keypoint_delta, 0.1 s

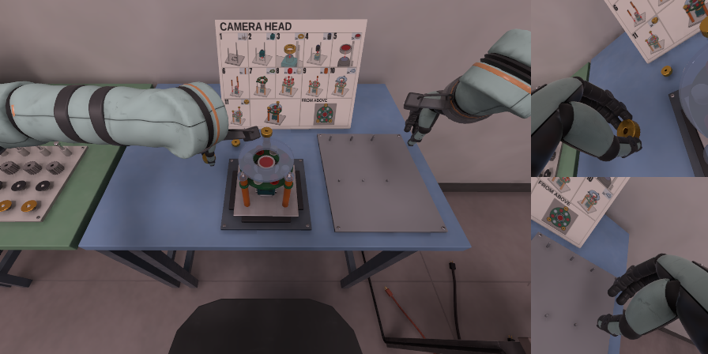R 286 305 316, 0 100 0, 35 0 94, 23, tips 13 22 105, 20 57 105, 5 57 105. L -117 352 302, 0 100 1, 40 1 -92, 19, tips 13 -23 105, 20 -54 105, 5 -54 106. Base. Head 0 48. Camera 508, 0 82 57, 100 0 0

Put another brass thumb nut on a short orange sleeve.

R501500500499499500499499500t500500500i500501500m500501500 L544485480497499512506499484t500487497i499505499m500508497 B500500500 E500500
